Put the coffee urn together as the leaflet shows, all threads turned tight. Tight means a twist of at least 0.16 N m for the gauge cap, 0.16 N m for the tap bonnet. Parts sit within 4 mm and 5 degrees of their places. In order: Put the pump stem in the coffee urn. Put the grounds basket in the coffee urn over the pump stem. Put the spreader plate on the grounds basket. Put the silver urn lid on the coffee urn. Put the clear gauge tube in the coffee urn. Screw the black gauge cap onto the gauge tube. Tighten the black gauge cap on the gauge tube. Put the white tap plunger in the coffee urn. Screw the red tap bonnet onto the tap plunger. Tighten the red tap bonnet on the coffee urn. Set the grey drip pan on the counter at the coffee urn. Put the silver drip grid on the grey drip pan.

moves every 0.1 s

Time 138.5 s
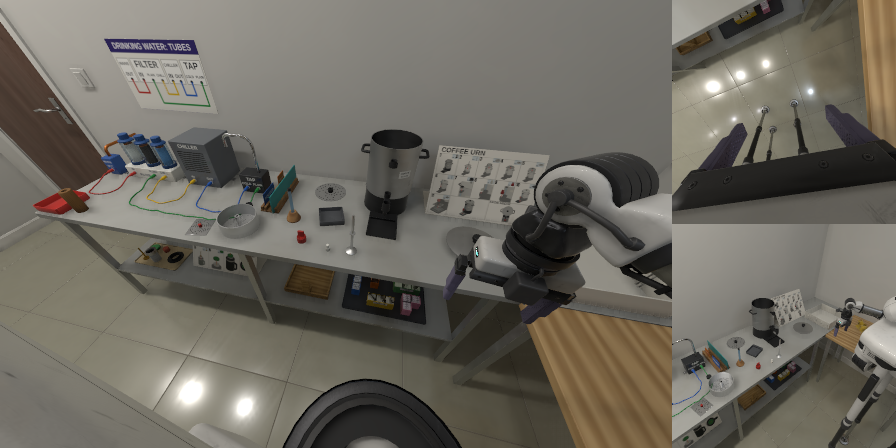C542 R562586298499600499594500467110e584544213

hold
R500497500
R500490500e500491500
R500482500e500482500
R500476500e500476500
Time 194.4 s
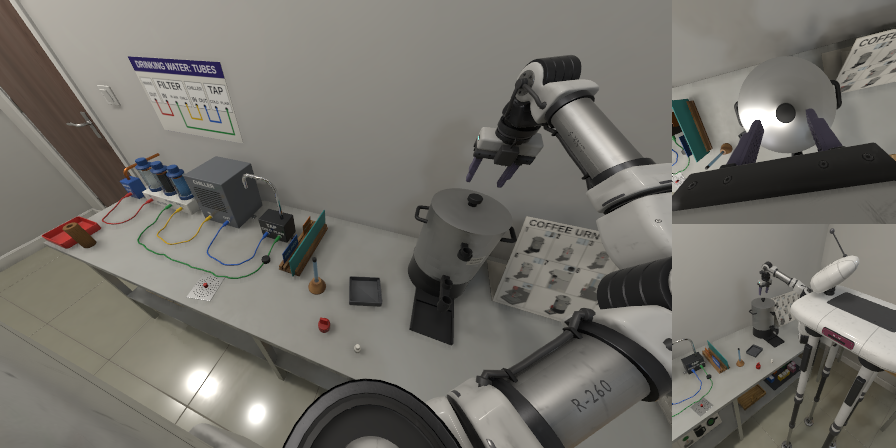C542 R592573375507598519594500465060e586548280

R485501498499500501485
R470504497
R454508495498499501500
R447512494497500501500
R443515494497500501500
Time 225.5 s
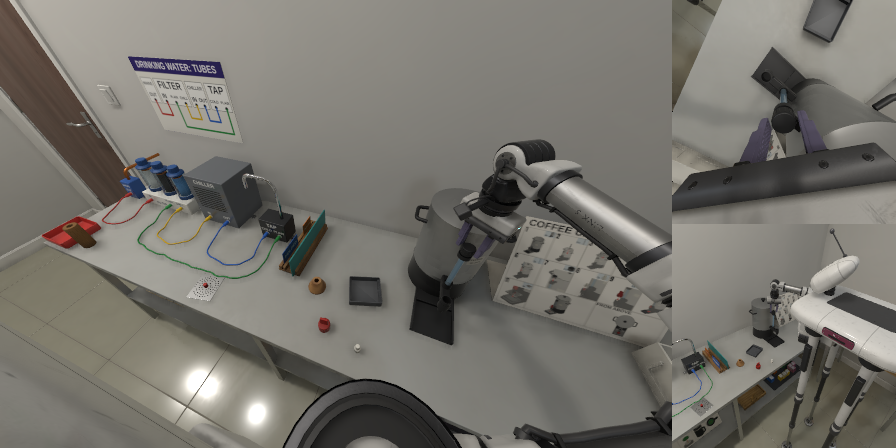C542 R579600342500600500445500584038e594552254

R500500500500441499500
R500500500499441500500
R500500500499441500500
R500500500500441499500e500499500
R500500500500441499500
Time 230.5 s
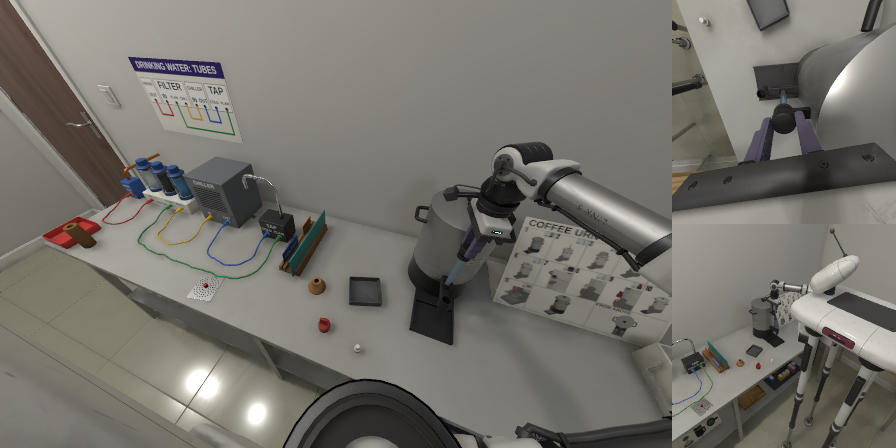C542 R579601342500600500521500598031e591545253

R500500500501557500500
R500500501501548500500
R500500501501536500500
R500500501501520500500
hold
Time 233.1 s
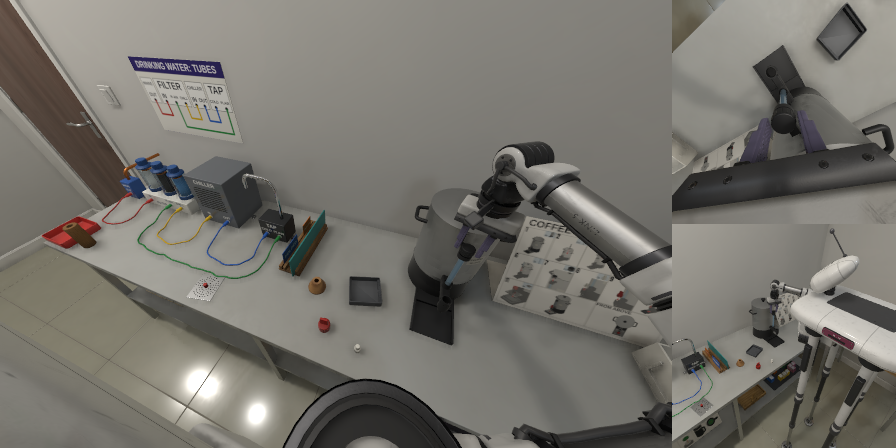C542 R579601342500600500416500555038e594556254

R500500499499441499500
R500500500499441499500e500499500
R500501500500441499500
R500500500500442500500
R500500500499441500500e500501501
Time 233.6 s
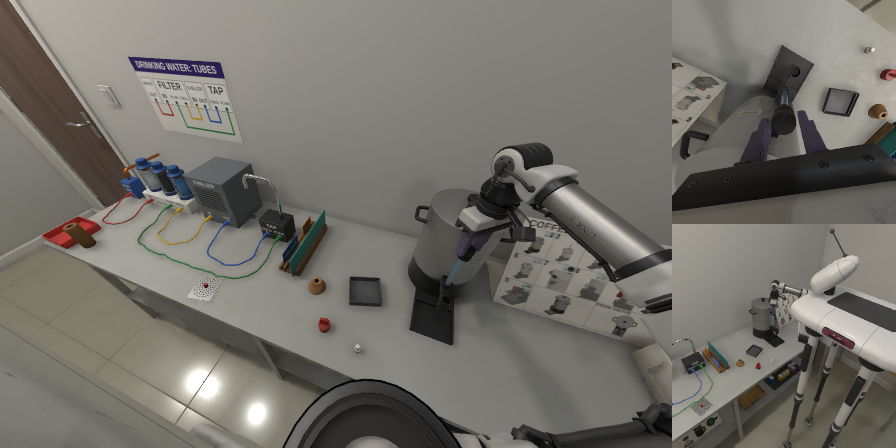C542 R579601342500600500410500457038e595558254

R501500500499441499500e499494499
R500500500500441499500
R500500500500441500500
R500500500499441500500e499496500
R500500500499441500500e498491500
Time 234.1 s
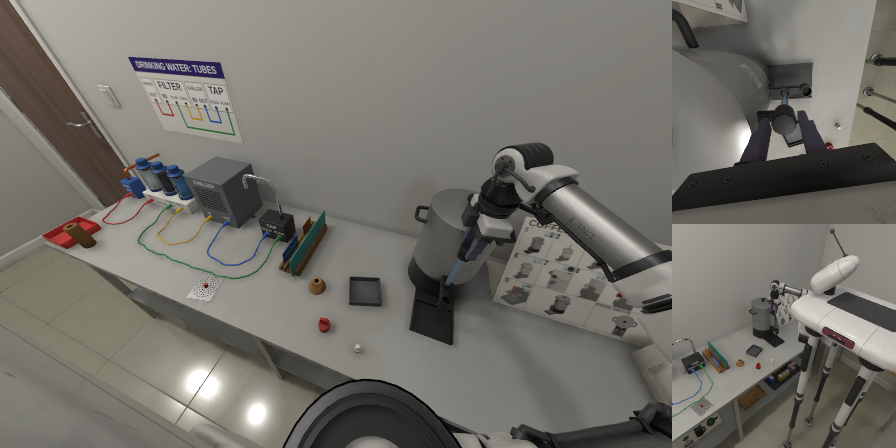C542 R579601342500600500491500400038e595558255

R500500500500441499500
R500500500500441500500
R500500500500441500500e500500500
R500500500499441499500e499494500
R500500500500442499500
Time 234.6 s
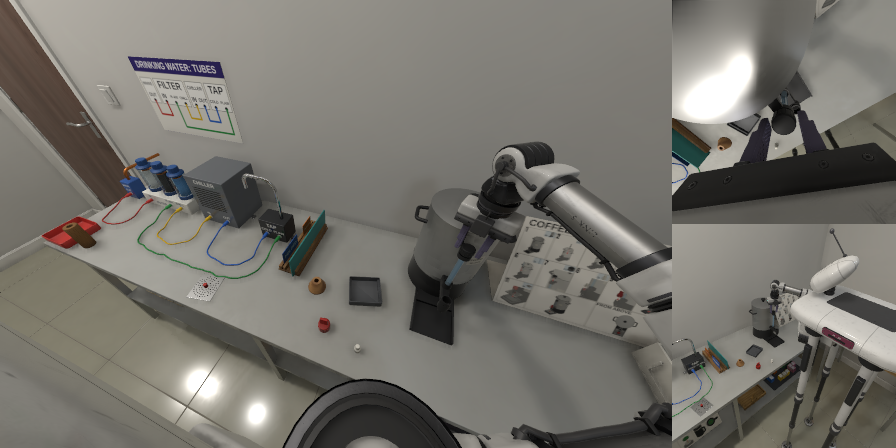C542 R579601341500600500580500441038e594557254

R500500500500448500500
R500500500500458500500
R500500500499473499482
R500500500500487499500
R500500500
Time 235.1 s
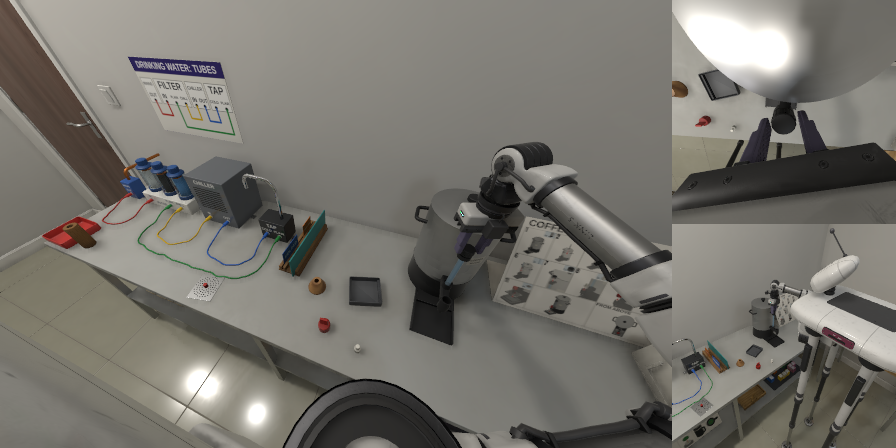C542 R579601342500600500600500499038e595560255

hold
hold
hold
hold
hold
R500500500500506500500
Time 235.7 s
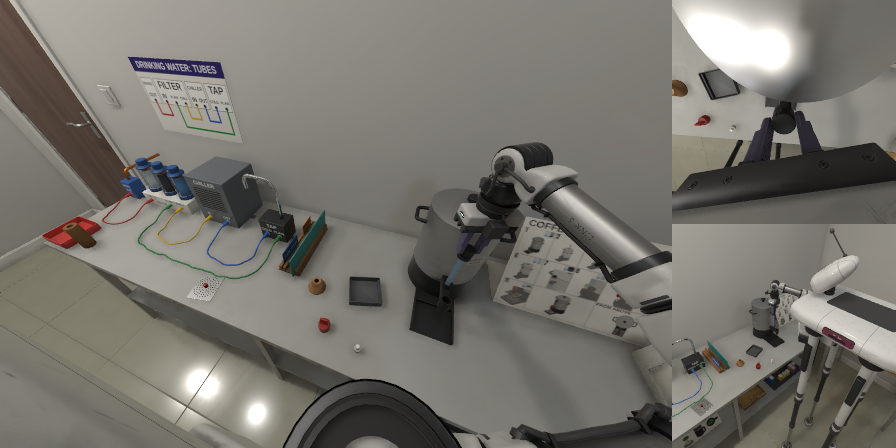C542 R579601342500600500600500499031e595560255

R500500500500517500500
R500500500500532501500
R500500500500546501500
R500500500500555501500
R500500500500559501500
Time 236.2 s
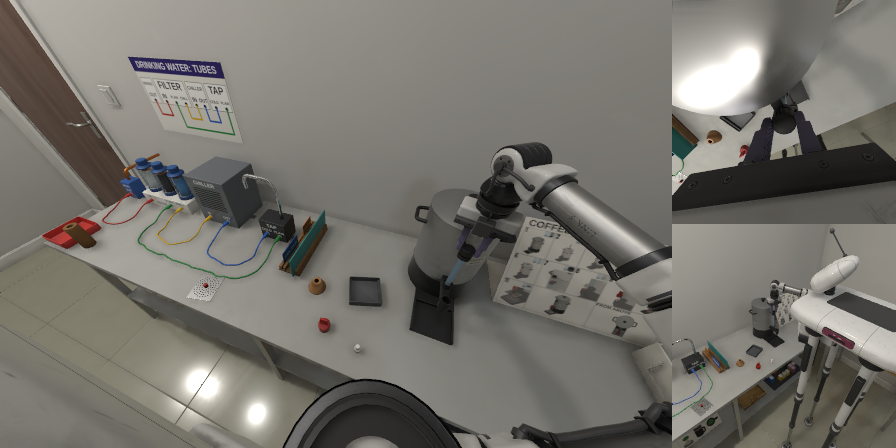C542 R579601341500600500576500435031e594556254

R501500500501559501500
R501500500501559501500
R501500500501559500500
R501500500501559500500e495482497
R501500500501559500500
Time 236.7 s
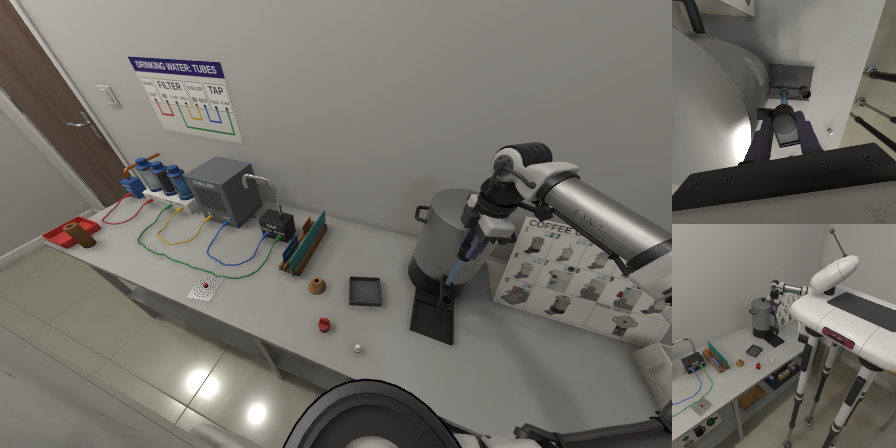C542 R579601342500600499483499401031e593550253

R501500500501559500500
R501500500501559500500
R501500500501559500500e499496498
R501500500501559500500e500500499
R501500500501559500500
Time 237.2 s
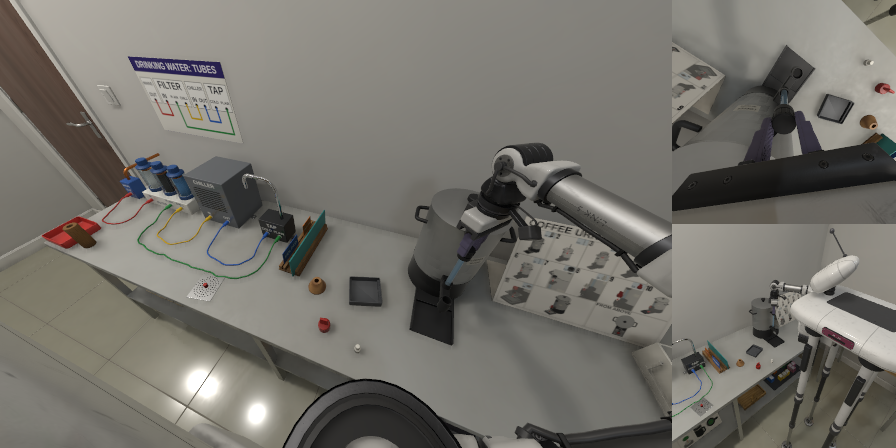C542 R579601342499600500407499463031e591545253

R501500500501559500500e500501500
R500500500500559500500
R500500500500559500500e501502500
R500500500500559500500e501502500
R500500500501559500500
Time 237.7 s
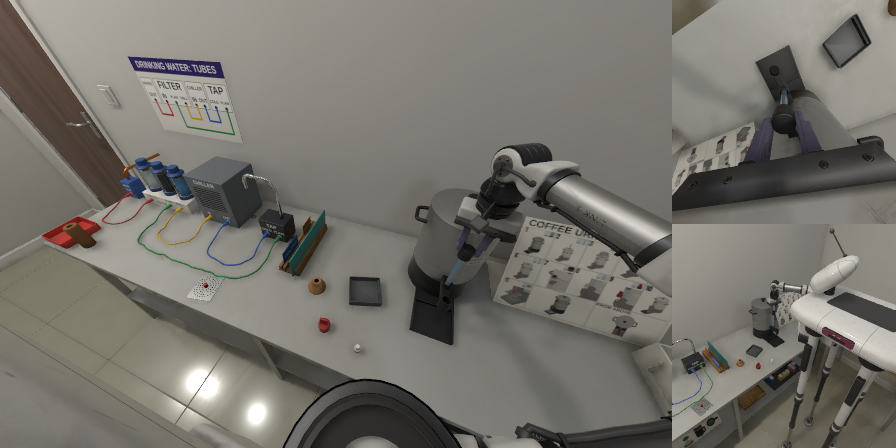C542 R579602342500600500421500561031e591545253

R500500500501559501500e500500499
R500500500501559501500e501502499
R500500500501559501500
R500500500501559501500e501503500
R500500500501560501500
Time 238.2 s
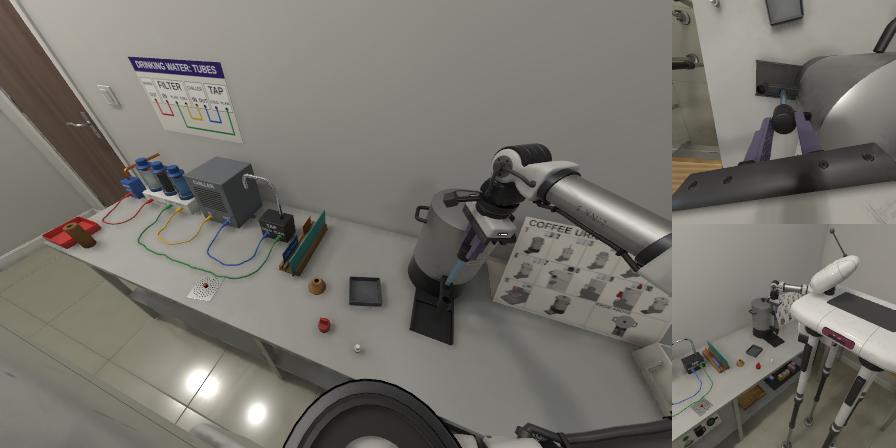C542 R579602341500600500511500599031e591544253

R500500500501559501500e501503500
R500500500501559500500e501503500
R500500501501553500500
R500500501501542500500
R500500501501527500500
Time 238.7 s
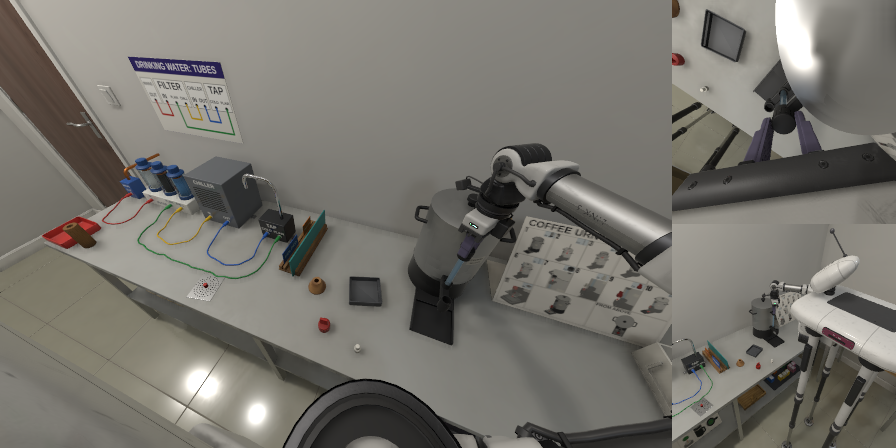C542 R579602342500600500581500559031e591543253

R500500501501513500500
hold
hold
R500500501500500500510
R500500501500499500507
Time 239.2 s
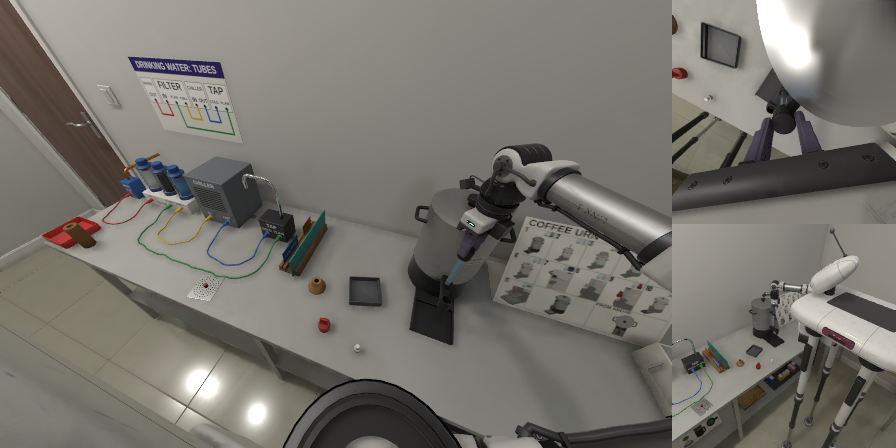C542 R579602342500600499587500549031e590542253

hold
hold
hold
hold
R501500499500498500500
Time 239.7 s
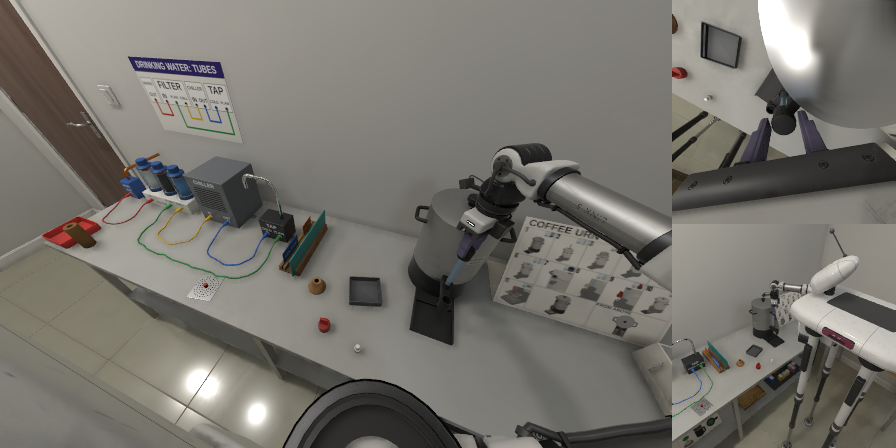C542 R579602342500600500587500550038e590542253

R501500499500489500500
R500500500500476500500
R500500500500460499500
R499500500500449499500e506517501
R500500500500443499500
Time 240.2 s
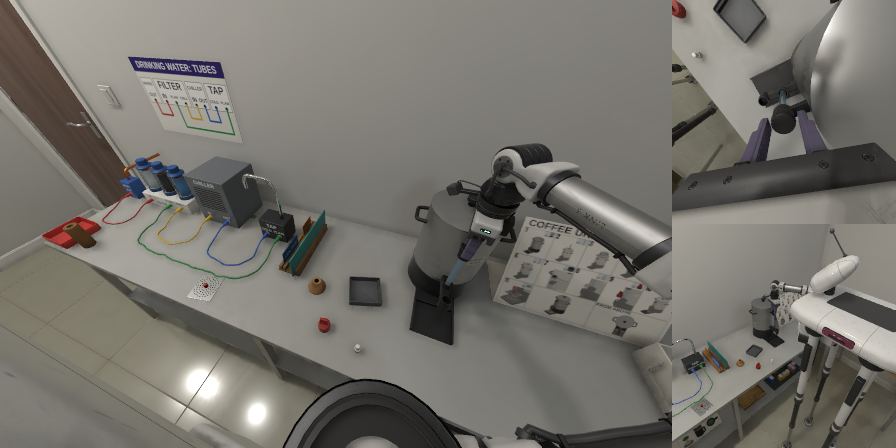C542 R579602342500600500552500585038e592546253

R500501500499441500500
R500501500499441500500
R499500500499441500500
R500500500500441499500
R500500500500441499500
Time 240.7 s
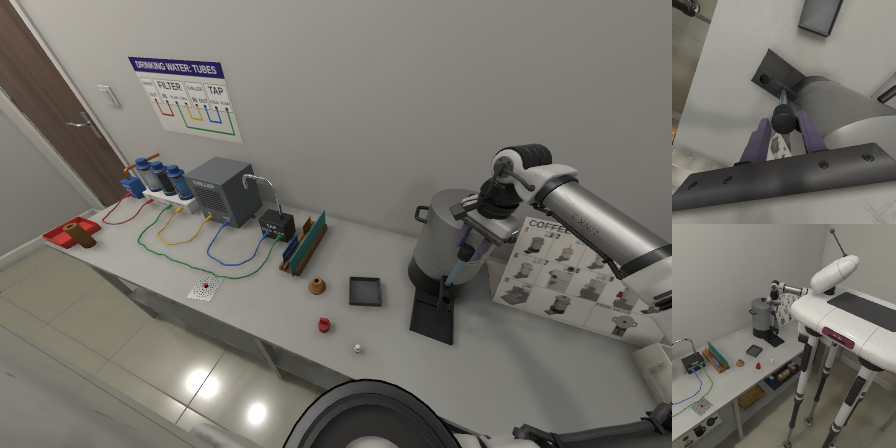C542 R579602342500600500445500584038e594554254

R500500500500441499500e503515502
R500500500500441500500
R500501500499441500500
R500500500500441499500e499495499
R500500500500441499500
